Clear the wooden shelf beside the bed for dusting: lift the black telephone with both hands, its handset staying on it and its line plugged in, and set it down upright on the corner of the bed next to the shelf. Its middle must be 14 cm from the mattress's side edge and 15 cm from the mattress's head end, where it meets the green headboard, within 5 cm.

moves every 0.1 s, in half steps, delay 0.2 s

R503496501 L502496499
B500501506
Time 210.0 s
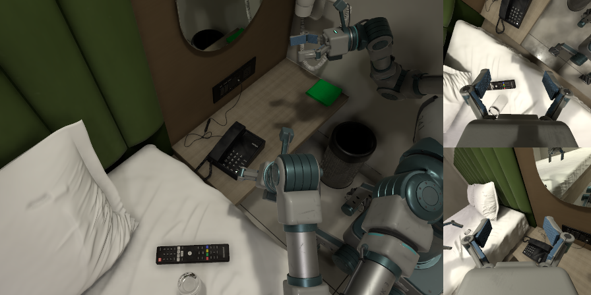C557 R543655430401512491495533594096e639713450 L518677340483591539595525483096e540663249

B500502520
B500504533
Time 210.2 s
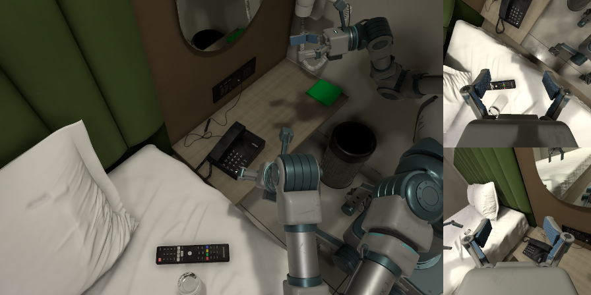C557 R543654430401512491495533594096e639713450 L518677340483591539595525483096e540663249

L501498497 B499505537
B499504527
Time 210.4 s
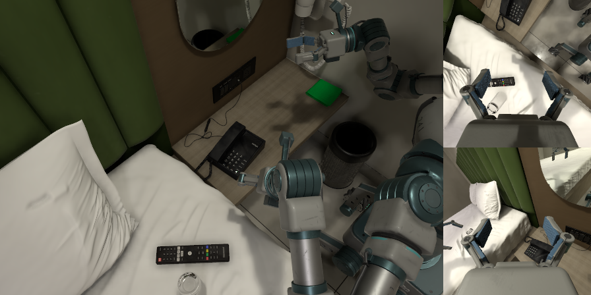C557 R539654426402512487491533594096e636713450 L518677335481591538596525487096e542663246

B500501514
R506498503 B503497515
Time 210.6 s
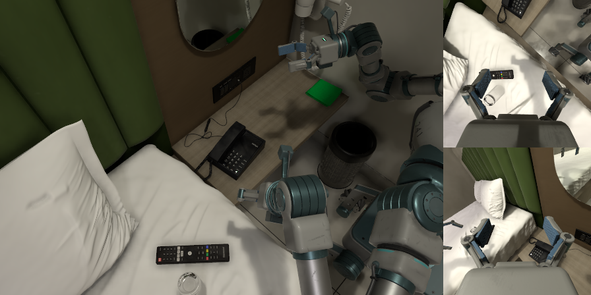C557 R534655418402512481486533594096e629713448 L517677326480591537596525492096e547663239

B506494529
B510491546
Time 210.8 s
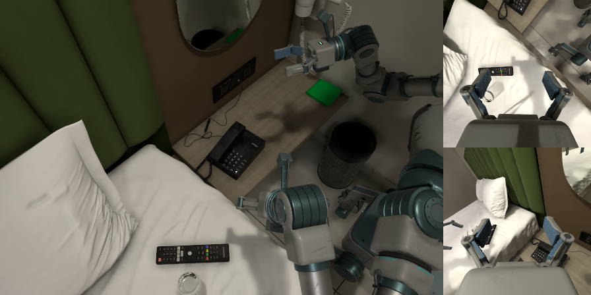C557 R531655415403512479484533593096e625713448 L517677323479590537597525494096e550663236

B512490557
B514489564
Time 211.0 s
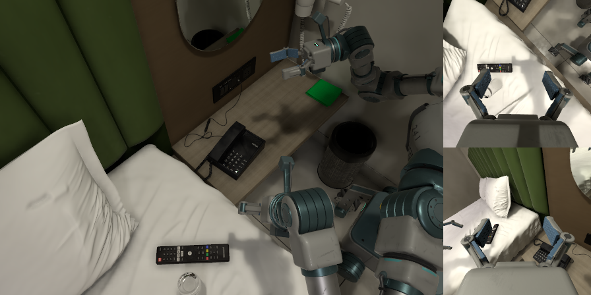C557 R528655412404512475480533592096e623713448 L518677320477591536597525499096e552663234

B514489566
R502496499 B513490562
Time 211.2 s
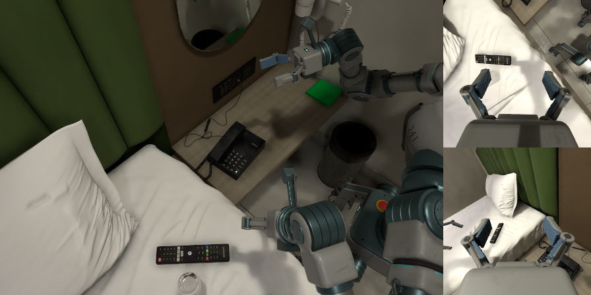C557 R520655403408512464469533589096e607713449 L520677310473591533596525510096e566663228

B510492551
B507494537
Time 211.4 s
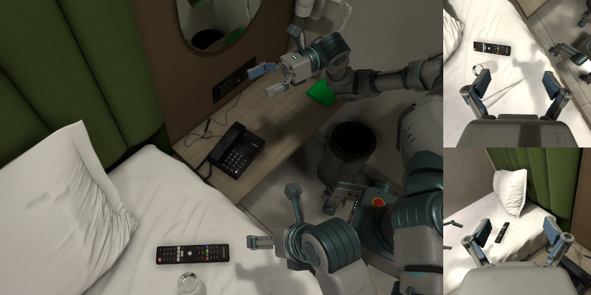C557 R515655396410512457463533587096e601713449 L522677303471591531595525517096e572663226

B504496520
hold
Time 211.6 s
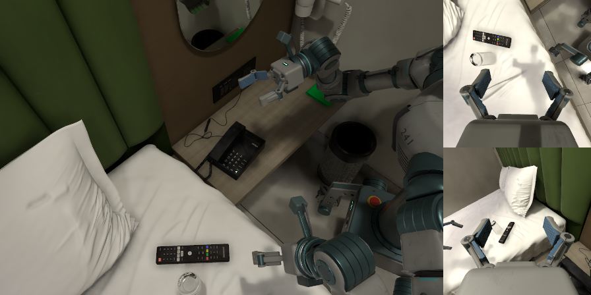C557 R511655389414512451457533584096e592713448 L525677297468590529594525524096e581663223

hold
hold
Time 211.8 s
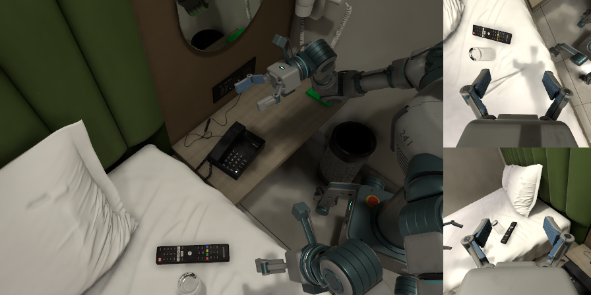C557 R509655387415512449455533583096e588713447 L526677295468590528593525526096e585663222

hold
hold
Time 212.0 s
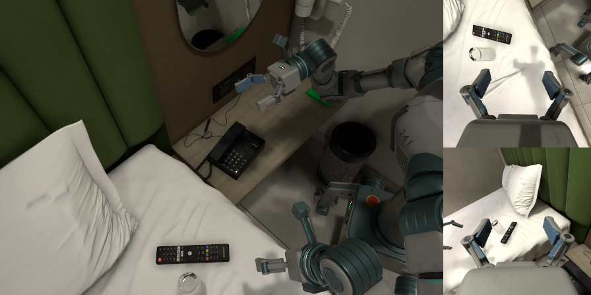C557 R510655387415512449455533583096e588713447 L526677295468590528593525526096e585663222

R503490501e502486515 L503492501
R504478500501500502500e505456545 L503480501501500502500e486502503
R507464501e509428561 L504466500e480500505
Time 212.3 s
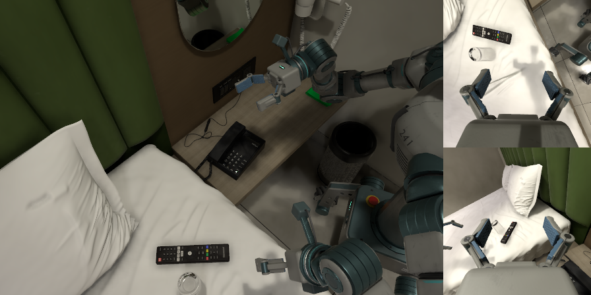C557 R510655387415512449455533583096e588713447 L525677295468591528593525526096e585663222

R505454502e514412561 L504454500499500503500e480486505
R505444502e513402552 L504444500e479472503
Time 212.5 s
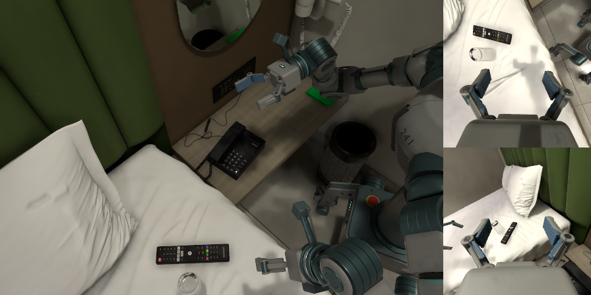C557 R510653387415512449455532583096e588709451 L525675295468590528593525526096e584663222

R504442503501500502500e515404542 L504442500e481464504
R503448501e516412532 L503448501500500500500e488462502
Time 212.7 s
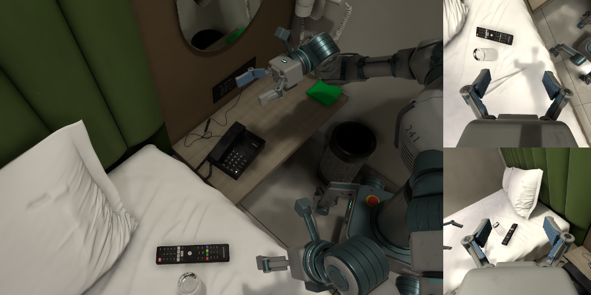C557 R510648387415511449455532583096e589699458 L526671295467590528593526526096e582662223

R503454501e517422522 L503454501e491460500
R503458501e517428518 L503456501e496458500
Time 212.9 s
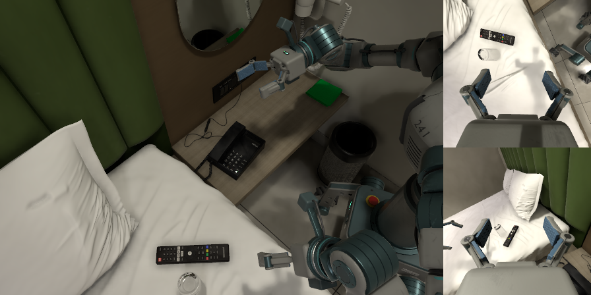C557 R510641387414511449455531583096e591688463 L526665295467590528593526526096e580658223

R501458502e516428516 L503456501e496458500
R501458502e515430515 L501456502e496458500
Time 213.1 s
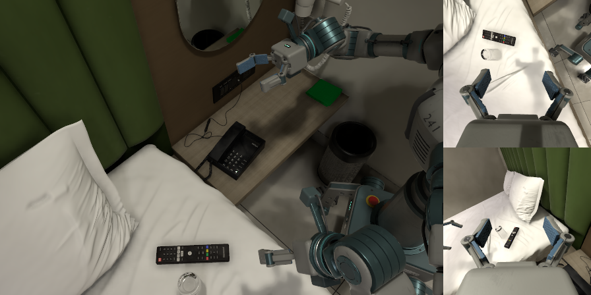C557 R510635387414511449455531583096e594676466 L526659295467590528593526526096e579652223

R502458503e514432513 L501456502e496458500
R503458501e513434511 L503458501e496460500
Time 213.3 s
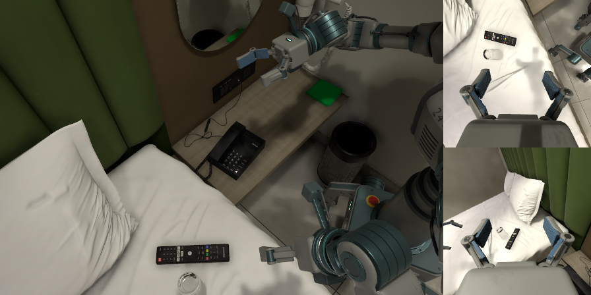C557 R510632387415511449454531583096e594672467 L526655295467590529593526526096e579650223

R503460501499500498500e512432509 L503456501e496460500
R501462502e514432508 L503458501e497460502
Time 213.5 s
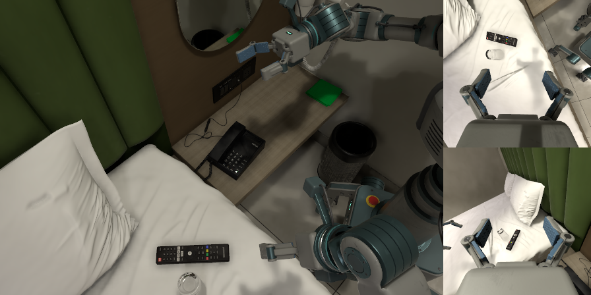C557 R510628387415511449454531583096e596664469 L526651295467590529593526525096e578646223

R502460503e515426510 L503456501e497458502
R502462503e513426511 L503460501499500498500e497460502
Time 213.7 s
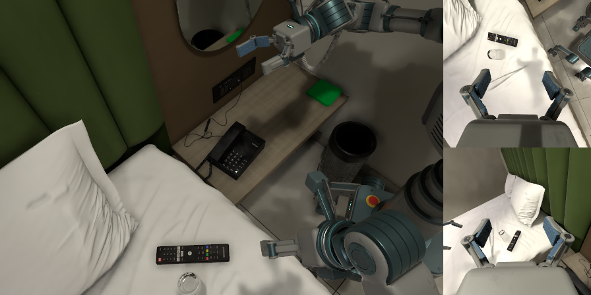C557 R510624387415511449455532583096e597657470 L526647295467590529593526525096e578642223

R501470502499500498500e514432508 L501470502e497468504
Re511450508 L500484500e497486504
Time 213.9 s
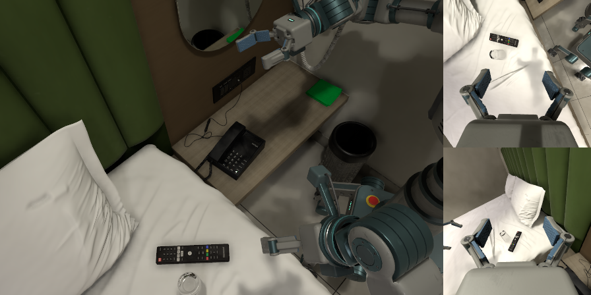C557 R510620387415511449455532583096e599650471 L526642295467590529593526525096e578638223

R501496502 Le497502504
hold
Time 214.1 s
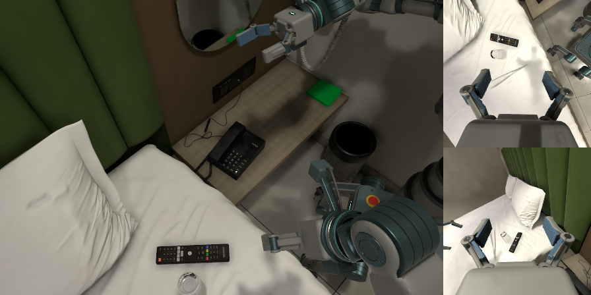C557 R510616387415511449455533583096e602640473 L525639295468590528593525525096e578634224

hold
hold
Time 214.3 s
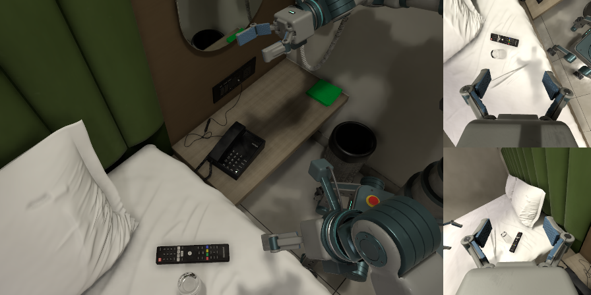C557 R510617387415512449455533583096e602639473 L526639295468590528593525525096e578634224

hold
R506506503491504491486 L498496508504504495493
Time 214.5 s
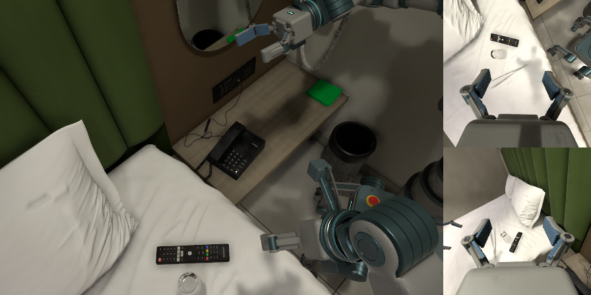C557 R509617387415512449455533583096e602639473 L525639295468590528593525525096e578635224

R507518505480508481473 L489496518509508488487
R508528507472510474500 L483496523515512482500
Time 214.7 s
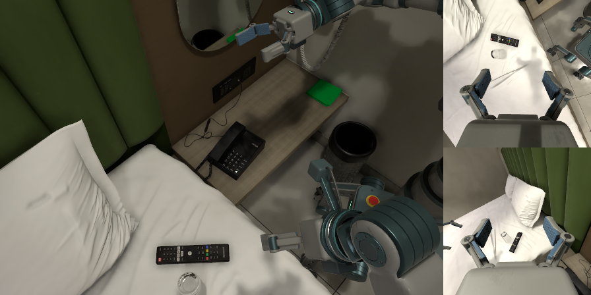C557 R510617387415512449455533583096e602639473 L525639295468590528593525525096e577635224

R511532508467512470473 L481496527521514479490
R514536508463514466500 L481496531524514477500
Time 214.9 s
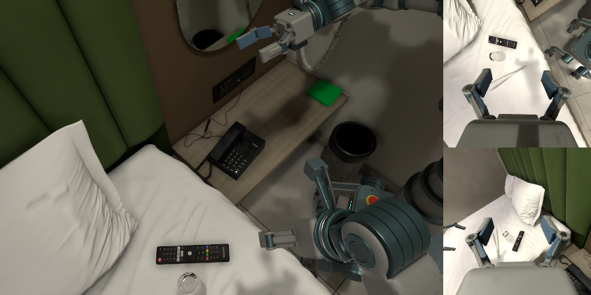C557 R510619388414514451460541582082e602642472 L524639297473591532595520523086e577633224

R512538509460516465480 L480496534525514479494
R512540509458518466500 L481498536527512478500
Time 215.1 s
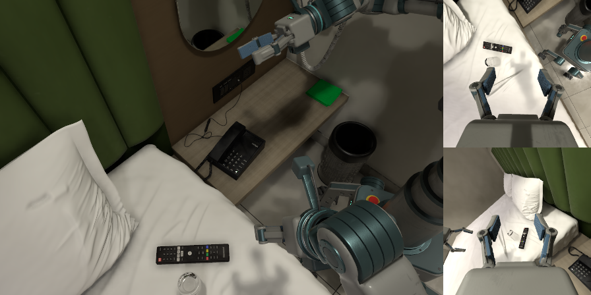C557 R511623388414518452468555577061e603646471 L522639300482590540597511519076e575629224

R512540509458518466480 L482500538529510479493
R512538509458520466500 L483500539530506481500
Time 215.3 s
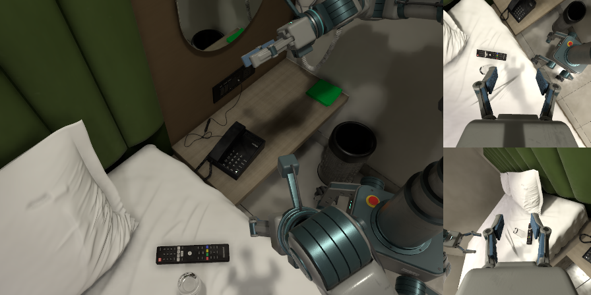C557 R512627389414522454481569569047e604650470 L519639303492587548599501515070e573625224

R512538509458520466481 L487500542530504481493
R512538509458520466500 L489502543533500481500
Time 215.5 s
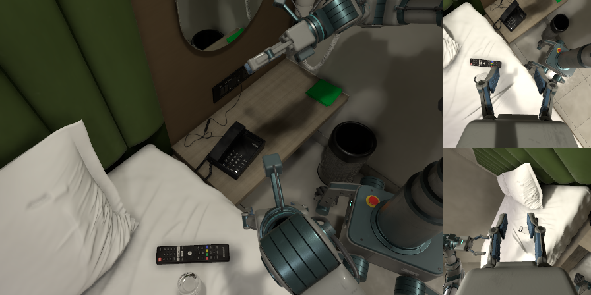C557 R513633390414527457499584555027e606657467 L516640308503580560599490509063e571619225

R512538509459522468481 L492504543534494483494
R514538508458522471500 L498506545532488484500
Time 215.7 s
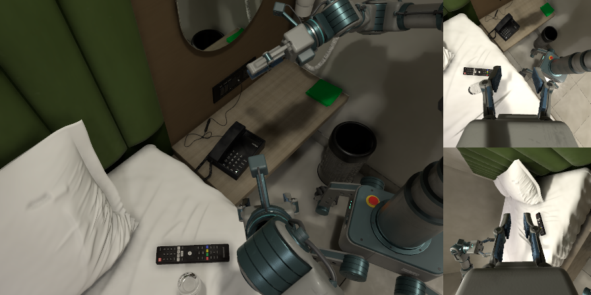C557 R514636391414530458510589544019e606660466 L515640312508575566598483507056e570616225

R514538508458522471500 L504508544532484487500
R512536509457524469500 L510508543530480488500
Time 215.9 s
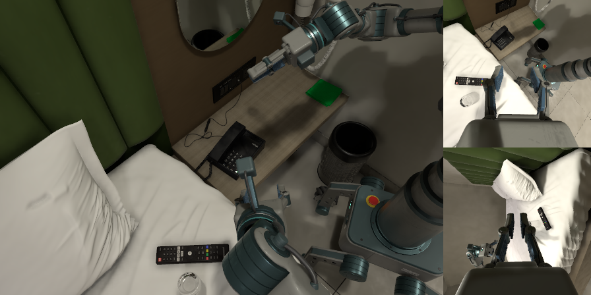C557 R515641392415534460524593528006e608664463 L513641316512565575597476506050e569614226

R511538508457524469500 L515510540528476489500
R511538508458524471500 L521510537527474492500
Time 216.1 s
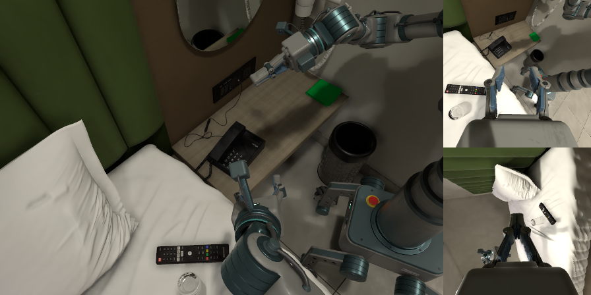C557 R516645393416537461536593511000e610669461 L513642321510556582595470508050e570616226

R512538509458524471500 L525510532527474494500
R512538509458526471500e520540461 L527512531524472493500e540564494
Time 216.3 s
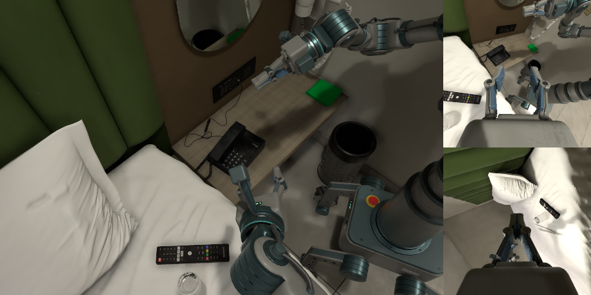C557 R517650394417541462547588493000e612673458 L514644325505547588593465513050e572621225

R514540508458526471500e520538459 L528516533523472492500e541550495
R514542508459526472500e522536462 L529520536525472491500e536542498
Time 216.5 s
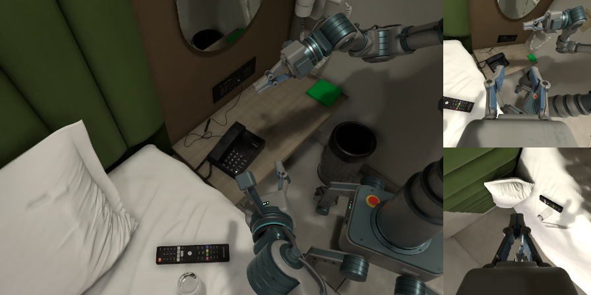C557 R518654395418544463554580475000e614677455 L516645328498538592590461518050e576630224

R512544509461526471500e522532465 L531528542526474490500e528536500
R512544509460526470500e521530463 L535540549525478488500
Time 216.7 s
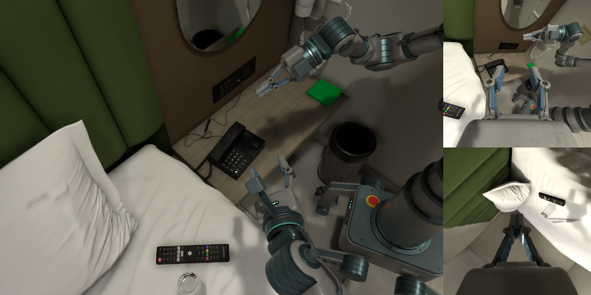C557 R519659396420547464559568457000e617681450 L518647332489530595587456524050e580636223

R512544509458526471500e522530462 L537552557523480485500
R514546508459526472500e524528461 L537562562518486483500
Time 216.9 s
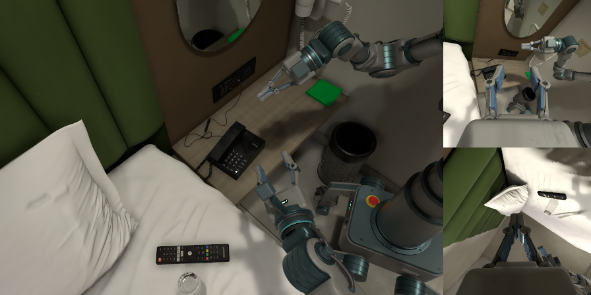C557 R520664397421550464561554442000e619685447 L521651336480522596582450528050e584639223

R514548508460526470500e524526461 L536570565514490483500
R514546508460526470500 L534576566508496482500
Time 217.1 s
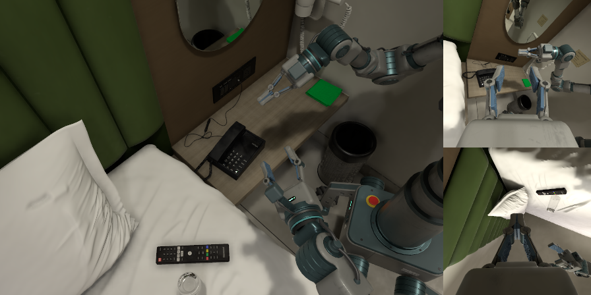C557 R522669397423553463560537429000e622688443 L525656342474514596577443529050e584643224

R515548510462528469500 L533580564502502483500
R515550510462528469500 L530582561496506484500
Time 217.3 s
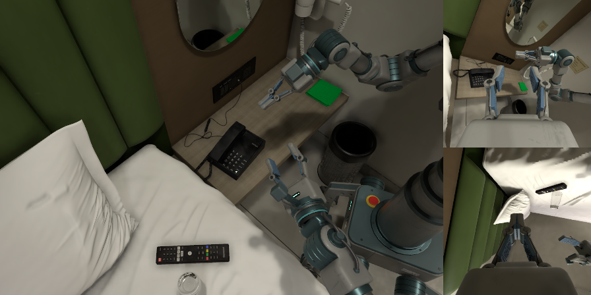C557 R523676399427556462554514417000e626692436 L530666351471510595571435528050e580652230

R516550507463528470500 L527582560492508482500
R516552507462528469500 L526586559487510482500
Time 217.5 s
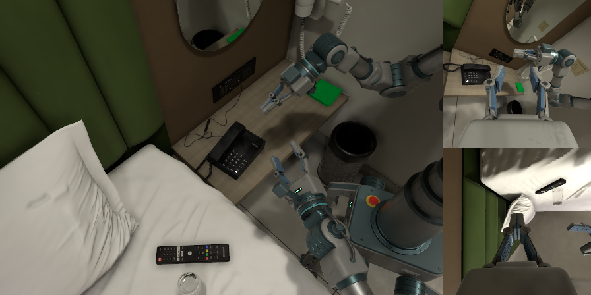C557 R525682400429559461545496411000e629694433 L533675358472511596567431527050e575656234

R517552509462528469500 L526588559484510484500
R515554510464528468500 L526590554480508488500
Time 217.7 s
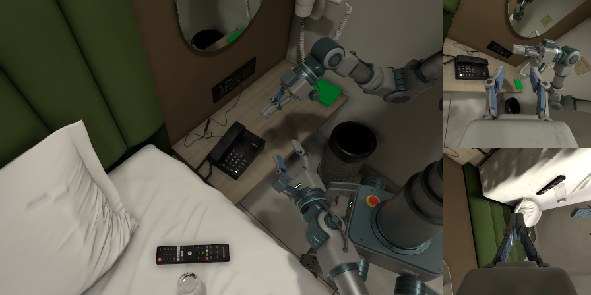C557 R526686400431561460537482409000e630695431 L535682364475513596564428527050e571657237

R515554510464528468500 L529592548477506492500
R517554509464528468500 L532592541473502497500
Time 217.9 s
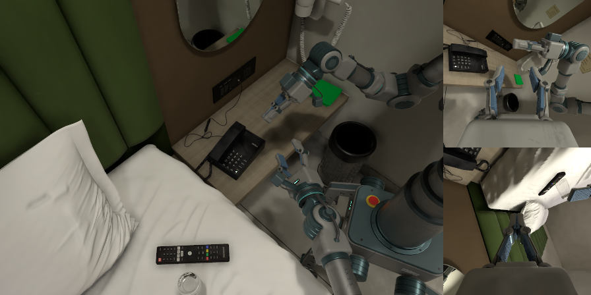C557 R527692401434563458525465409000e633697427 L538691370479519596560425528050e564658243

R517552506465530467500e509508458 L537592534470498501500
R517552509465530467500 L539592524467494507500
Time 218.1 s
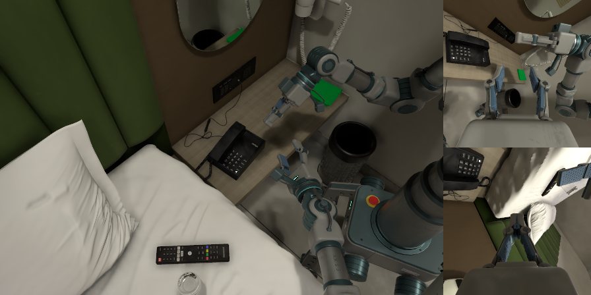C557 R528698402437564456510451413000e635698423 L541701376482527595558425532050e556658250

R517554509465530467500 L543588515466492512500
R514552508465530467500 L541574504466490517500
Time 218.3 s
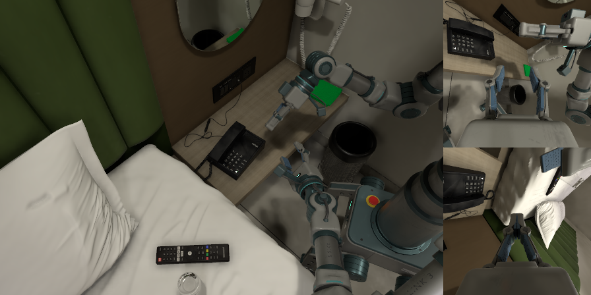C557 R530704403440566454494439421000e636699419 L544711380481536591558429540050e550659257

R516554507465530467500 L537562497467490519500
R516552507466530468500 L535554492467490519500
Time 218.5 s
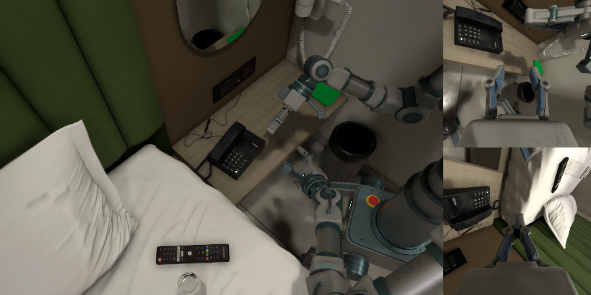C557 R532711404443567451478431431000e637700415 L549721382477546586560437550050e547661265

R517554509467530466500 L534548488470488519500
R517554509467530466500 L533542486471488521500
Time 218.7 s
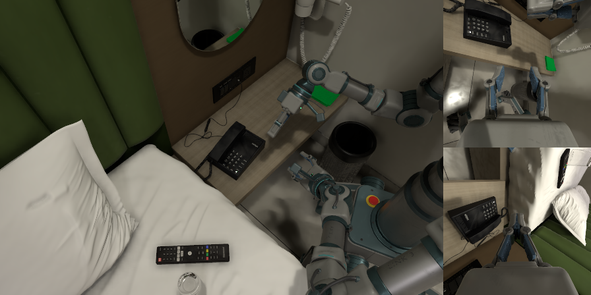C557 R533717405446567449462426444000e637700412 L552728382470554579562448559050e546664271

R516552507467530466500 L531538482471490521500
R514546508471526468500 L527530483472492520500
